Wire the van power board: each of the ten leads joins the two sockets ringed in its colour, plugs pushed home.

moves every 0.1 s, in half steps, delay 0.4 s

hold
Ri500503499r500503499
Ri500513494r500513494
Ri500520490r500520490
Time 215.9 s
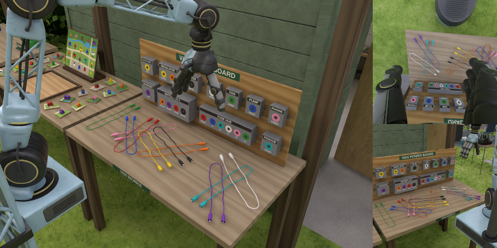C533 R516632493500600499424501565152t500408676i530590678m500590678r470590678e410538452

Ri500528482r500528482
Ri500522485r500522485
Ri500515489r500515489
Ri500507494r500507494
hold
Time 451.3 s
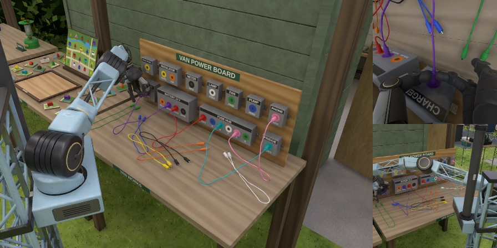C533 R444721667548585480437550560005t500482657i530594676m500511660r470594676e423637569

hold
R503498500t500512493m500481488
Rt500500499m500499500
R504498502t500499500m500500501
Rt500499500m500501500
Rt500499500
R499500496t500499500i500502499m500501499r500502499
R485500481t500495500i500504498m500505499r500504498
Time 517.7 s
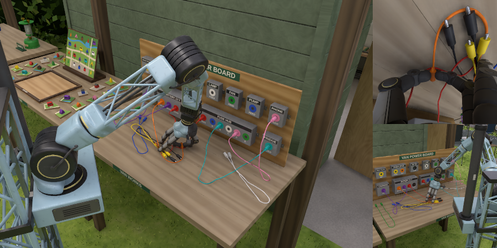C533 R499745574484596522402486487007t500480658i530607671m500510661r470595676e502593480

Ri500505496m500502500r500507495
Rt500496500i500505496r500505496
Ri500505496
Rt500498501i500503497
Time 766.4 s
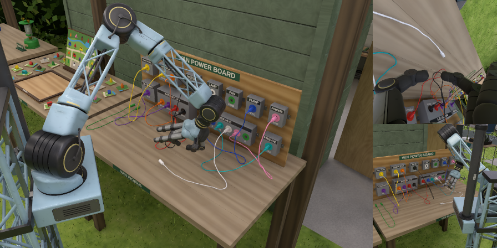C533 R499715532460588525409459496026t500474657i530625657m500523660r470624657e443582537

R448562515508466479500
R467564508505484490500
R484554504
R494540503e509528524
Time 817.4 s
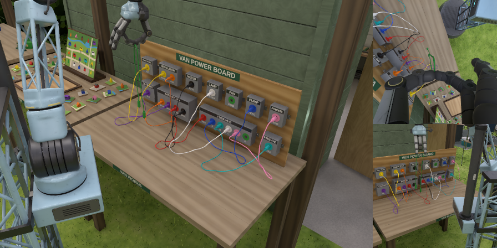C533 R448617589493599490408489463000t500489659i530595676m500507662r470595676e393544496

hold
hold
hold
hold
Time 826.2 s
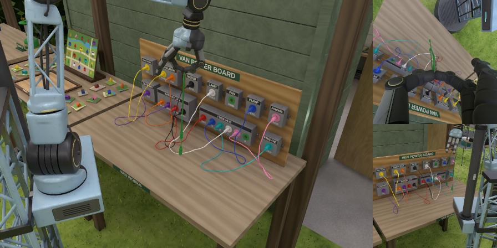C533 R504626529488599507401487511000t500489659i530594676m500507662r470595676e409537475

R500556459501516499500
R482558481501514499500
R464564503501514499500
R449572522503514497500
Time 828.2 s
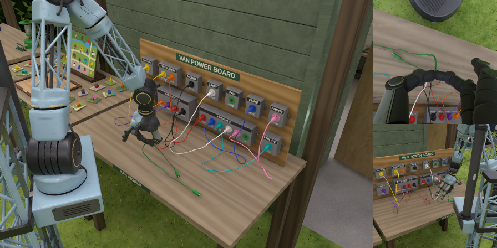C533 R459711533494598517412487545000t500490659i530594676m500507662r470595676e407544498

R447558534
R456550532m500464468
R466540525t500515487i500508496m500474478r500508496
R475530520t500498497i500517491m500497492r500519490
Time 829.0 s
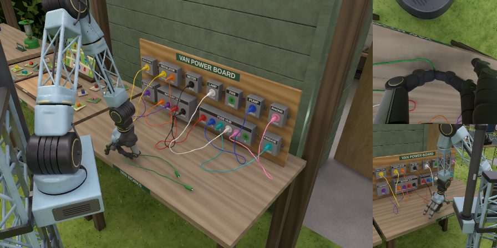C533 R433742549494598518412487545000t500490659i530596676m500507662r470596676e402563529

R501446499r500509492e509450438
R501442499i500505496m500499500r500505496e504452434
R500452500i500505496r500505496e500462443
R500466500
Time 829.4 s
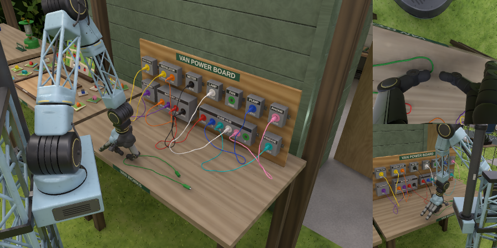C533 R431742551494598518412486545022t500476659i530621661m500522660r470617664e401564529

R500484500i500503497r500501499
R500494500r500501499
hold
Rr500502498
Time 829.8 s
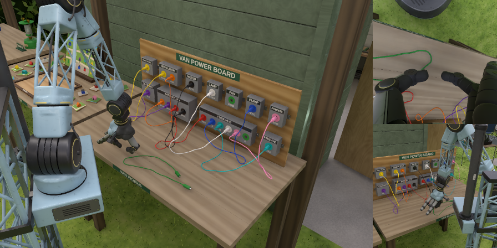C533 R431731550494598519412486545027t500474658i530622660m500524660r470624658e403554516

R503500497
R517498492
R539494483500504500500
R563490475500520500500
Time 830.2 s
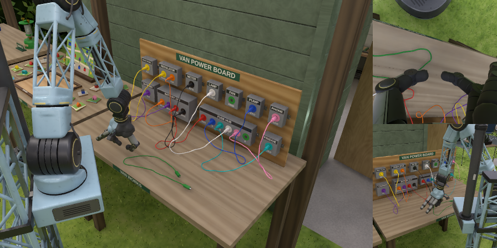C533 R431729550494598519412486545026t500474658i530624657m500524660r470623658e402552513

R579486471501538499500
R576488471500554497500
R566490475500566497500
R558490477499570496500
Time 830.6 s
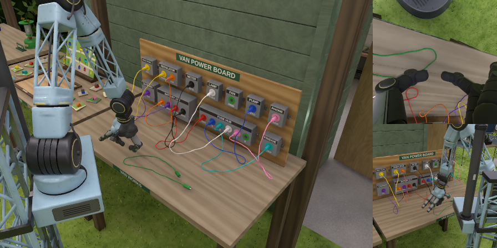C533 R437728548495598519413486547026t500474658i530625657m500524660r470623659e404552513

R555490477499570493500
R551492478499566493500e481502506
R545492478499562496500e474508516
R543492479497558497500e465512524
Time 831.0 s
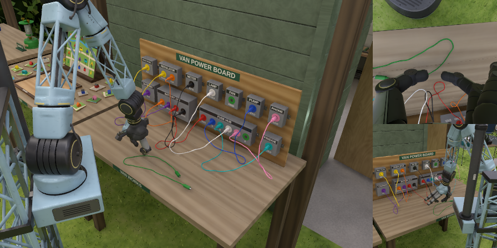C533 R452726542504598520439487578026t500474658i530625657m500524660r470623659e409551511

R542492478497556497500e455520533
R543494479499556496500
R543494482497558494500
R546492479496562496500
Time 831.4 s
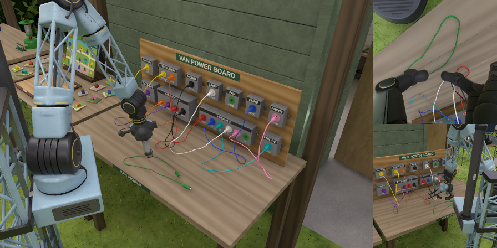C533 R463724537515598514482489598026t500474658i530625657m500524660r470623659e406551512

R549492480496564498500
R552494480496566498500
R553500478496566498500
R553504478494566497500
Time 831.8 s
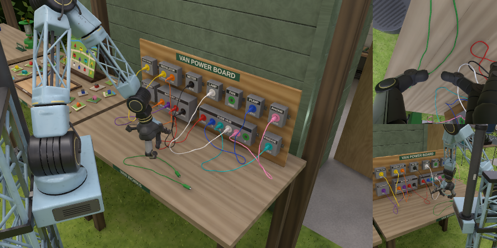C533 R473722533521598505524490597026t500474658i530625657m500524660r470623659e396557520

R556518476496564498500
R559536476496558498500
R549550480497540500500
R532558487499518499500e554546535
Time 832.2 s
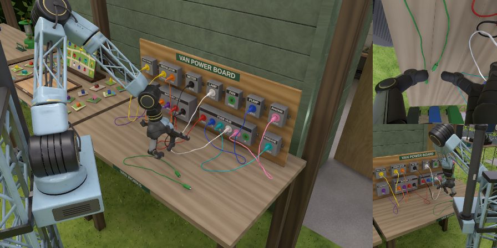C533 R484721528521597491566492574026t500474658i530625657m500524660r470623659e384573537

R515552492e543522518
R504540496501500499500e526516511
R500524500
hold
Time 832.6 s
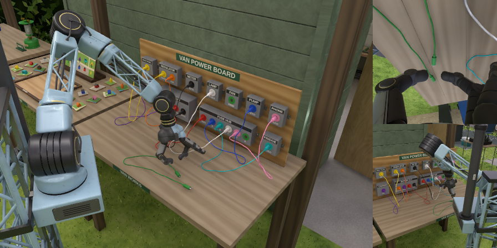C533 R494729523516597481588494546026t500474658i530625657m500524660r470623659e390593553

hold
hold
R499502499
R497510500
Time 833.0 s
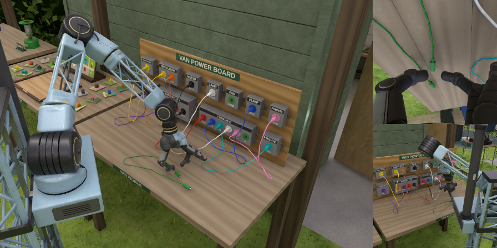C533 R496737522517597481589493546026t500474658i530625657m500524660r470623659e396597557

R496520501
R496528501
R497532500
R497528500500498500500
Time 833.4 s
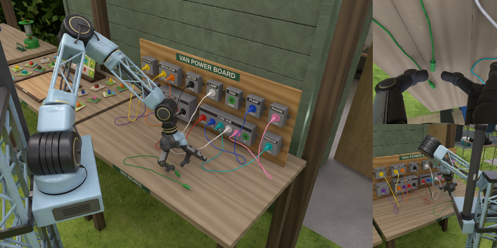C533 R496737522517597482589493546026t500474658i530625657m500524660r470623659e396597556

R500524500
R500518500
R500514500
R500508500
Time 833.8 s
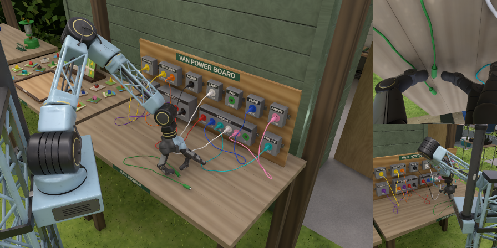C533 R495743523517597481589493546026t500474658i530625657m500524660r470623659e398600558

hold
R501506501501500499500t500502501m500496500r500502498
Rt500504501m500495500
Rm500495500
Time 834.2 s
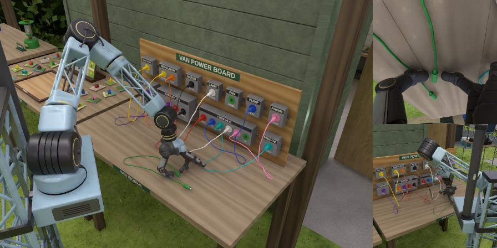C533 R495746522517597481588494546026t500474657i530625657m500524660r470623659e400602559

Rm500495500
Rt500503501m500495500
Rm500495500
Rt500503501m500495500
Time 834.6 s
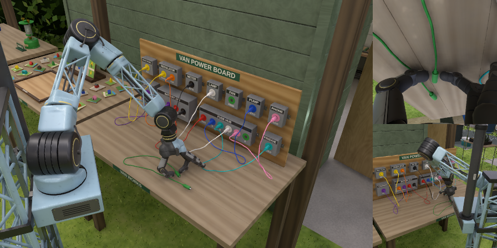C533 R494746522517597482588494546021t500476657i530625657m500520660r470622659e400602559

Rt500503501m500495500
Rt500504501m500498500
Rt500501500m500497498
Rt500503499i500495504m500493496r500500499
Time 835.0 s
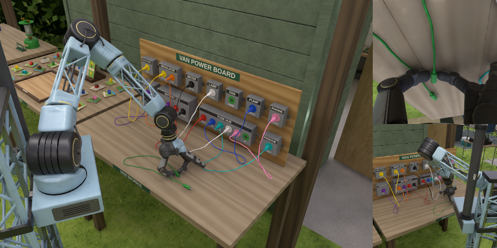C533 R494746522517597482588494546013t500478657i530625657m500515660r470622660e400602559

Rt500506498i500493506m500488494r500496503
Rt500507498i500493506m500488494r500493506
Ri500492506r500493505
Ri500492506m500489494r500495504
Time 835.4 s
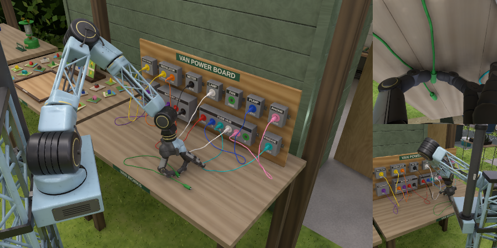C533 R495746523517597482588493546010t500480657i530625657m500513660r470622660e400602559

Ri500492506r500496503
Ri500492505r500494504
R500498500t500512495i500492505m500480488r500499501
R500484500t500520489i500492505m500470478r500501499
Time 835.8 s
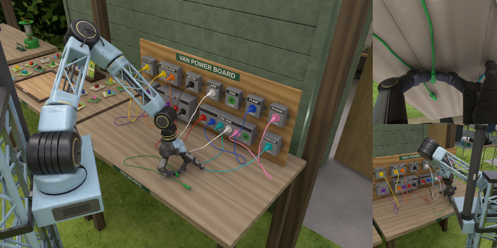C533 R495747523517597482588493546007t500480656i530617663m500511660r470612667e400602559

R499462499t500522486i500492505m500466473r500501499
R499436499t500521487i500492505m500467475r500499501
R501414499501492499500t500518489i500492505m500471479r500493504
R508400500505478493500t500515492i500492505m500475484e456426451
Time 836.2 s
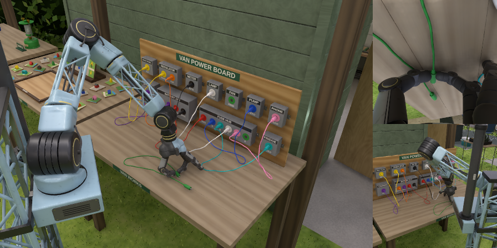C533 R495746523518597482588492546006t500481657i530612666m500511660r470608670e400601559

R514408501508468488500t500518489i500491504m500471478r500497502e457432450
R523440501509464486500t500520487m500468475r500497501e492436453
R531468501509466489500t500522486i500496502m500465472e533432451
R537478502509468489500i500498501r500499500
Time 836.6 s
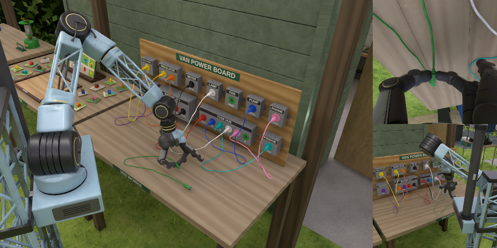C533 R495731523519597484586491550006t500481657i530602673m500511660r470606672e394594554

R533482500510468491500r500497501
R531486501510470491500i500499500r500495502e569438440
R533492500510472493500e573448444
R531494499510472493500r500495502e563468462
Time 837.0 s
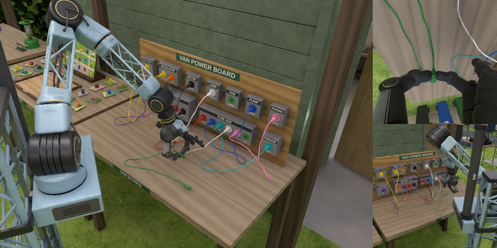C533 R501719524530595497570480569006t500481657i530595676m500511660r470601674e393579543

R531492501510472493500e546490485
R535494503512470492500
R544496503516464494500
R554496502519456494500
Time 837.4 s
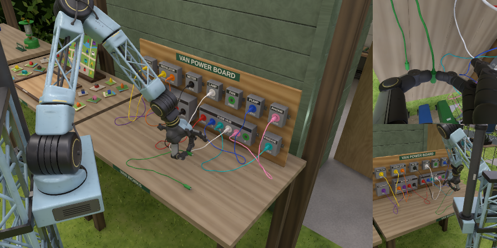C533 R507717524534593511552471580006t500481657i530594676m500511661r470597675e407566531

R559496503522452494500
R554498502521454497500e605534499
R552498504520456498500
R549500504520456501500
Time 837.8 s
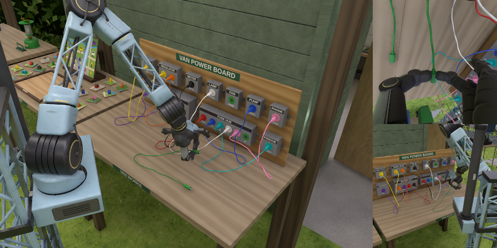C533 R515716525534590528530461587006t500481657i530594676m500511661r470594676e418566530

R551500505521456502500
R552502504520454504500
R552502507520452507500e612554477
R556502511521450508500e614566474
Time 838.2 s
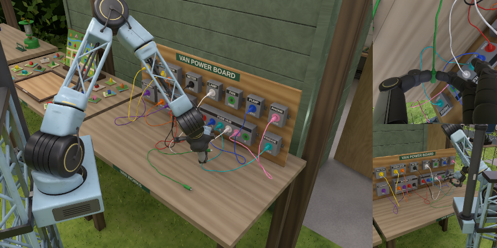C533 R527715527523583550499449586006t500481657i530594676m500511661r470594676e438572530

R559506517522446512500e618576469
R561506520521446514500e615582466
R561508525518450514500e602586469
R559510532516456512500e589588473
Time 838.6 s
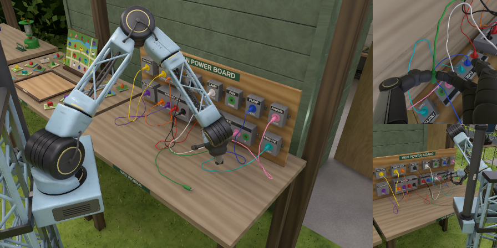C533 R537715529501576565474437573006t500481657i530594676m500511661r470594676e461581525

R559514541512466510500
R559516549507480507500
R553516552504492504500
R544514549
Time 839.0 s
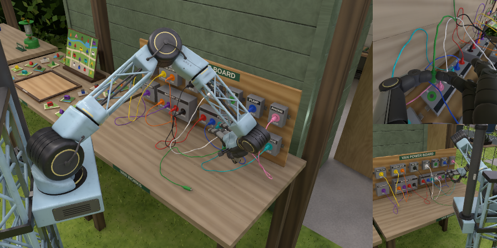C533 R549716533468565569457425550006t500481657i530594676m500511661r470594676e484598519

R535512538501502499500
R524508529t500524485m500464471
R515504519
R507502507t500521487i500499501m500468475r500498501
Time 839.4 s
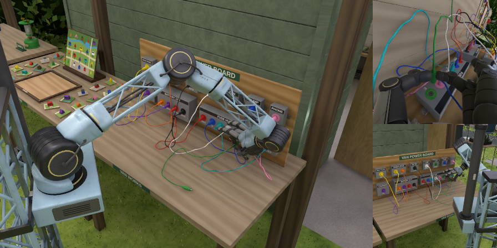C533 R561719543455560567455421541006t500481657i530594676m500511661r470594676e496613516

Rt500518490i500494503m500471480r500493503
Rt500515492i500492503m500476484r500492503
R500500500t500512494i500495502m500480488r500496502
Ri500501499r500502499
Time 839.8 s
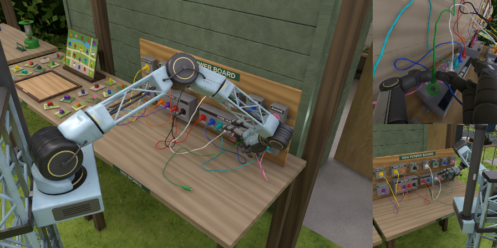C533 R566721549456560567454421541005t500482658i530594676m500511661r470594676e498618515

R501500501i500505498r500505498
R507498505
R508498506
R510496508i500503499r500502499
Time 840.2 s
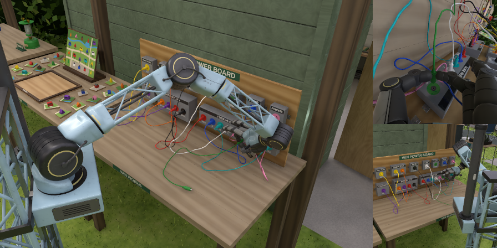C533 R566721549456560567454421541006t500482658i530588679m500511661r470588679e498618515

R507496507500502500500
R507496507
R508498509
R508500509
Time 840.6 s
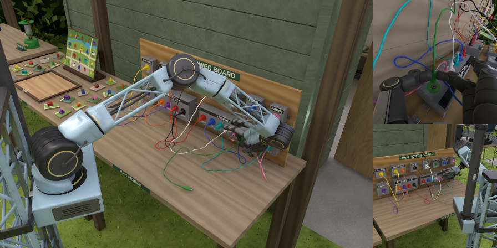C533 R567721550456560567454421541006t500482658i530592677m500511661r470592677e499619515

R507500510
R504500510
R504502510
R505502509499500501500
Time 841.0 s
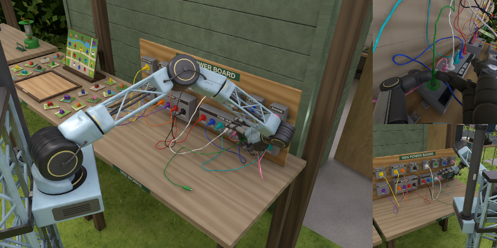C533 R569720552457560568455421541006t500482658i530594677m500511661r470594676e499619515

R505502509
R507500510t500514493m500478486r500501500
R509500510t500516491m500475483
R509500510t500518489m500472479
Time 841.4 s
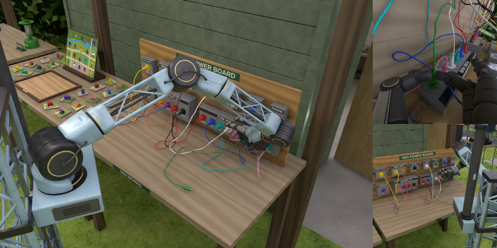C533 R570721554457560568455421541006t500482658i530594677m500511661r470594676e500621515

R509502513t500520487m500469476
R511502515t500522486m500466473
R513500515t500524484m500463470
R516500518
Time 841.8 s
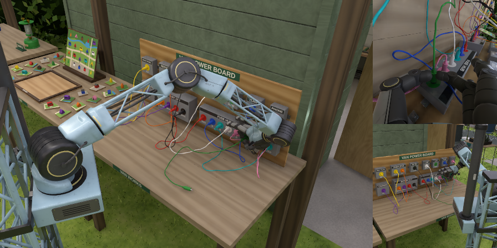C533 R571720555457560568455421541006t500482658i530594677m500511661r470595676e500622515

R501502501
hold
hold
hold
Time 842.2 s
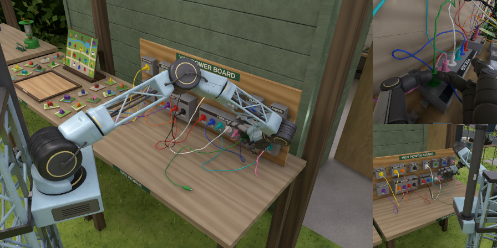C533 R571721556457560568455421542005t500482658i530594677m500511661r470595676e500623515

hold
hold
R501500501
hold
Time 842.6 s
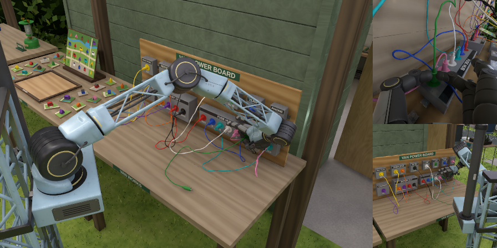C533 R571721555457560568455421541005t500482658i530594677m500511661r470595676e500622515

hold
Rt500522486i500503498m500466473r500502499
Rt500512492i500515492m500480486r500514493
R503500503t500501498i500522488m500500496r500517491
Rt500497500i500519488m500507499r500520487
Rt500497500i500516489m500508499r500518487
R497500500t500497500i500507494m500507500r500518485
R481500482t500497500m500505500r500515486
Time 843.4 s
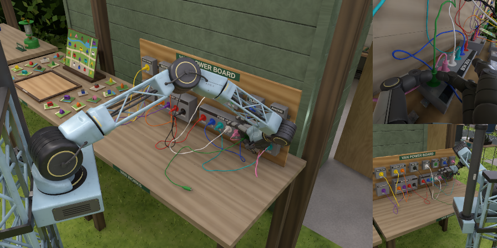C533 R571721555457560568455421541005t500482658i530598675m500511661r470599675e500622515

R468500459i500505496m500502500r500511489
R459498429t500499500i500505496m500499500r500504496
R458500403t500498500i500505496m500501500r500499500
R463502385t500496500i500504496m500503500r500497503
